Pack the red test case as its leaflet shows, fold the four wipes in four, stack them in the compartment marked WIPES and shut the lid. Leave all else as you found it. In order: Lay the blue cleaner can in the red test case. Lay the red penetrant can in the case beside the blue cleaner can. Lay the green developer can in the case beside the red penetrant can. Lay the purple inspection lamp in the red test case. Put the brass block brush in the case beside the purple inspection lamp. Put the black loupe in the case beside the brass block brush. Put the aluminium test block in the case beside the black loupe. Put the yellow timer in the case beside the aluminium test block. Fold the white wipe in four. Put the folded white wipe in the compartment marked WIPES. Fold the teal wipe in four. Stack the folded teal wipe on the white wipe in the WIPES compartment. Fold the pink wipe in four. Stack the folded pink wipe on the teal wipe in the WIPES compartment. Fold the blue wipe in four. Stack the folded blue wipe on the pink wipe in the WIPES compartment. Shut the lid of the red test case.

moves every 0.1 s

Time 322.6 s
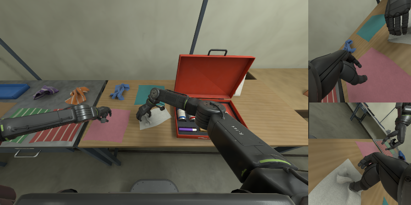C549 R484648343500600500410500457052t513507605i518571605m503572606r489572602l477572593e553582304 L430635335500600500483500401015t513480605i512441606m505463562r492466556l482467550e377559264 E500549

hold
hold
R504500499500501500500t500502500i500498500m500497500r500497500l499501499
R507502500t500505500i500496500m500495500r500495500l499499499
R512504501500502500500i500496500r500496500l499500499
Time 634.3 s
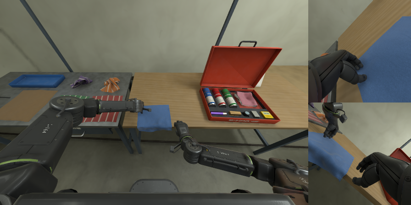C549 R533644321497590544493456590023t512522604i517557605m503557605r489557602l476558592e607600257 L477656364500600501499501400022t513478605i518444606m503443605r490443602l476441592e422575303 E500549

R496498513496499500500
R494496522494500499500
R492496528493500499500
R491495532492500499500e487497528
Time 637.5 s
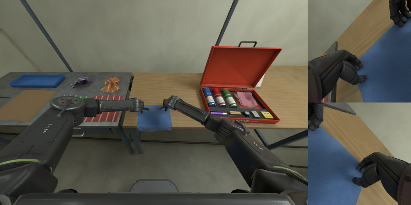C549 R521656371499600501488499599020t513523604i517556605m503557605r489554602l476555592e575596293 L477656366500600501498501400024t513480605i518443606m503443605r490443602l476441592e422575303 E500549

R502502507500503500500i500496499m500497499r500498500l501498500 L501501511501502500500t500498500
R502501508t500504499r500498500l501497500 L501501512501503500500
R502500508500503500500t500499501i500500501m500500501r500498500 L501501511
R502500508500503500500t500497501i500502501l500498500 L500501512500503500500t500497499
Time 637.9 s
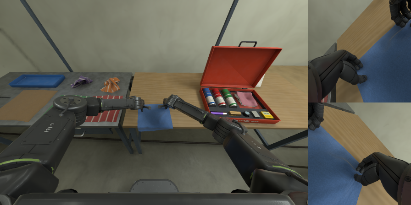C549 R521656373499600501490499599009t513531602i517551604m503553604r489551602l477553592e573596293 L477656369500600501496501400024t512480605i518444606m503443605r490443602l476441592e424575304 E500549

R501500507500503500500r500498500 L501501511t500497499
R501501506r500498500l500498500 L501501511500503500500
R501501506500502500500t499499501 L501501509t500498500
R501501505500502500500t499499501 L500501508501502500500i500498500m500501500
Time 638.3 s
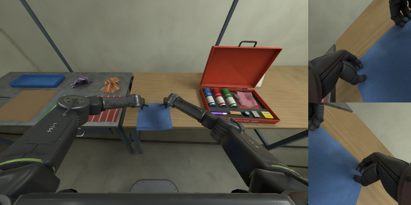C549 R521656375499600501493499600012t513528603i517552605m503553605r489549602l477551592e571595294 L478656373500600501493501400021t512477604i518445605m503443605r490443602l476441592e427575304 E500549

R501501504 L500500506t500499500
R501499502 L500498504
R502495501 L500495502m500499500e502494502
R501491500m500499500r500499500 L500490500m500499500
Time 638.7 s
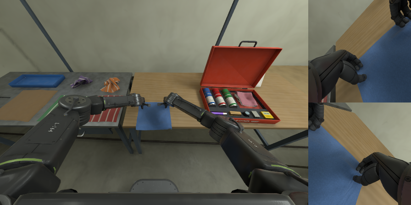C549 R522656376499600501494499600014t513526604i517553605m503553605r489549602l477550592e570595295 L478655375501600501492501400021t513477604i518443605m503444605r490443602l476441592e428575304 E500549

R501486499 L500485499t500501500
R500483498t500495500i500504501m500503500r500506500l501506500 L500483497i500501500
R500482498 L500482498
R500485499r500506500l500506500 L500485498
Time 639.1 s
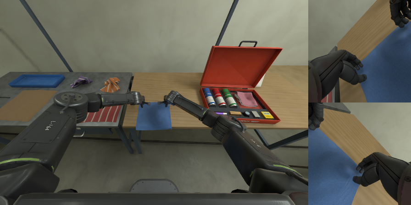C549 R522651376499600501494499600020t512523604i517556605m503555605r489552602l478554592e572594295 L478651374501600502492502400022t512478604i518444605m503443605r490443602l476441592e426572305 E500549

R500488499r500505500l499505500 L500488499
R500492499r500503500l499503500 L500492499
hold
hold
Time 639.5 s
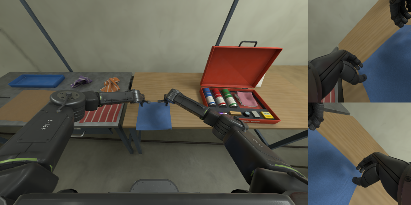C549 R522648376499600501494499600022t512522604i517557606m503556605r489557602l477559592e573593295 L478648374500600502492502400022t512478604i518444605m503443605r490443602l476441592e425570305 E500549

hold
hold
R501497493502500500500t500495500i500505500m500506500r500505500l500505500e507498499 L499497493501500500500t500506500i500494500m500494500r500494500l501494500
R502494486503500500500t500489500i500511500m500511500r500511500l500511500 L498494485503501500500t500512500i500488500m500489500r500488500l501490500
R502491477505499500500t500485500i500515500m500516500r500513500l500515500 L496490476505501500500t500516500i500484500m500485500r500484500l500485500
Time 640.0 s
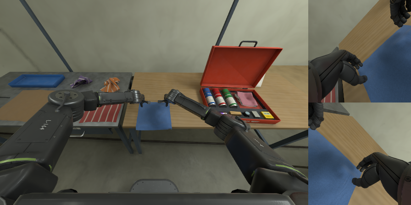C549 R522648375499600502494498600028t512519604i517560606m503560605r489560602l477562592e575592294 L477647373500600502492502400028t512481604i518440605m503440605r490440602l477438592e423569304 E500549

R502489470506499500500t500488500r500512500l501510500 L495487469507501500500m500489500
R503487466507499500500 L494486465508500499500e472497489
R503487464507499501500l500502499 L495487463509500499500e473498488
R503490463508499501500 L496491462510500499500
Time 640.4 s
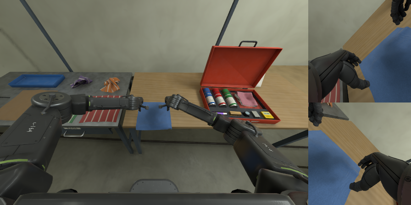C549 R523643365499599510493490599055t512506604i517573606m503573605r489574602l477574592e584594289 L476643363501599511491511401055t512494604i518427605m503427605r490426602l476425592e414568301 E500549

R502493462509499501500 L497495462510500499500
R501497462510499501500 L498499461511500499500
R500500462511499501500 L499501461512500499500
R500501463511499501500 L499502461512500499500e487516486
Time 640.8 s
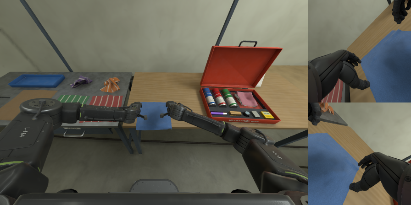C549 R523642355498598520492480598055t512505604i517573606m503573605r489574602l477573592e591598281 L475642353502598522491522403056t512495604i518427605m503427605r490426602l476425592e406572296 E500549

R500502463512500501500i500501500 L500503461512501499500e490516487
R500503463512500501500 L500503461512501499500e492516488
R500504463512500501500 L500504461512500499500
R500503463511500501500e510510477 L500504462513500499500e494525483
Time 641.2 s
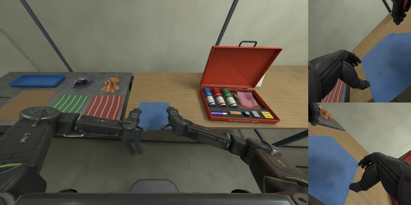C549 R523643342497594534492465594056t512505604i517574606m503573605r489574602l478573592e595602273 L475642339503593537491537408056t512495604i518427605m503427605r490426602l476425592e403578292 E500549

R499503464512500501500e508509478 L500505463514500498500e493531478
R499504465513500501500 L500508466516500498500e493540470
R499507468515500501500 L500510469518500498500e493549458
R500509470517500501500 L499513471521500498500e495552451
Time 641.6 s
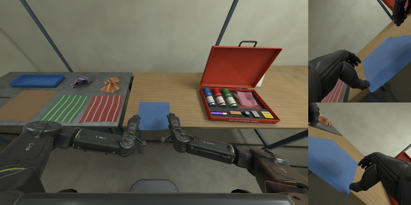C549 R523644333496589546493454589056t512505604i517574606m503574605r489574602l478573592e598605265 L475644330505586550492550414056t512495604i518427605m503427605r490426602l476425592e401589283 E500549

R500511472519500502500e498517469 L499515472522500498500e499549449
R500513473521500502500e495520464 L498517474523500499500e503543452
R500515474522500502500e492521461 L499518477523500499500e507538455
R500516477522500501500e489520463 L499520482521500499500e511533462
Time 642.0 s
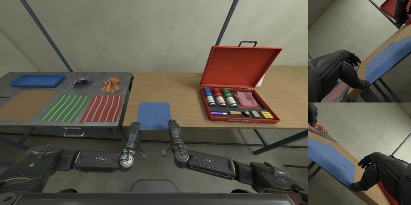C549 R523647324495575566495434575056t512505604i517574606m503574605r489574602l478573592e597611255 L475648321507569572494572431056t512495604i518427605m503427605r490426602l476425592e401604267 E500549

R499517480521500501500e486519467 L500521488520500498500e515529468
R499518487520500501500e483518473 L500523495518500498500e519525475
R499520494518500502500e480517479 L501523501517500499500e522523480
R500522499517500501500e477516485 L501522505514500499500e522519486
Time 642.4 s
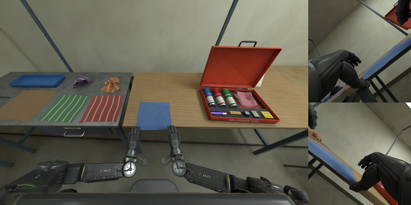C549 R523653320494558581496418558056t512505604i517574606m503574605r489574602l478573592e592617245 L475655320508552585496585448056t512495604i518427605m503427605r490426602l476425592e407613258 E500549

R500522503515500501500e476515490 L501518508511500499500e520516490
R499519506512500501500e477513495 L500512511508500499500e516511495
R499515509509499501500e480510499 L500506515e511507498
R499509512506499500500 L500503517e508504498
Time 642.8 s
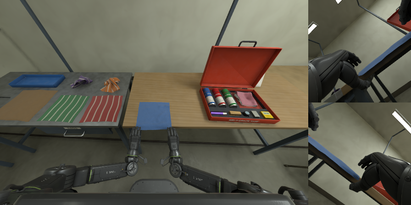C549 R523659322493545589497411545056t512505604i517574606m503574605r489574602l478573592e584621243 L475659324508542590496591458056t512495604i518427605m503427605r490426602l476425592e413617256 E500549

R500505515503500500500 L500501518e506504497
R500501517 L500500518e506503497
R500500518 L500499518e505503499
R500499518 L500499515e505502500
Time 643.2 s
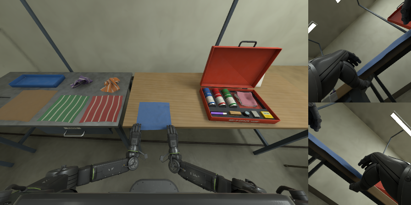C549 R523660327493542590497409542056t512505604i517574606m503574605r489574602l478573592e581622245 L475660330508542590496591458056t512495604i518427605m503427605r490426602l476425592e415619255 E500549

R500499517 L500499512e504502500
R500499515 L500499507e503501499
R500499512
hold
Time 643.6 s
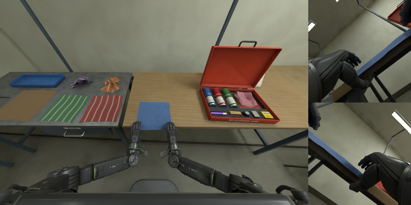C549 R523660332493542590497409542056t512505604i517574606m503574605r489574602l478573592e580622248 L475660333508542590496591458056t512495604i518427605m503427605r490426602l476425592e416619255 E500549

hold
hold
hold
R501499500 L500499500
R501498501 L500497500e500501496
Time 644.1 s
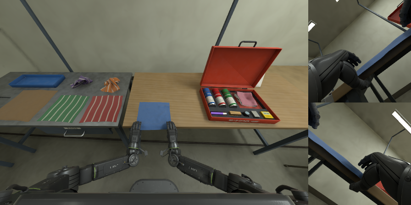C549 R523660333493542590497409542056t512505604i517574606m503574605r489574602l478573592e580622249 L475660333508542590496591458056t512495604i518427605m503427605r490426602l476425592e416619255 E500549

R501496501 L500495500e499502493
R500493500 L500492500e497502492
R500491500 L500490500e496500494
R500490499 L500490499
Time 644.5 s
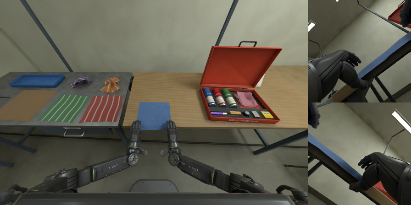C549 R523658334493542590497409542056t512505604i517574606m503574605r489574602l478573592e581622249 L475657333508542590496591458056t512495604i518427605m503427605r490426602l476425592e415620253 E500549

R500489499 L500490499
R500489499 L500490499
R501489499 L500490499
R501490499 L500490499
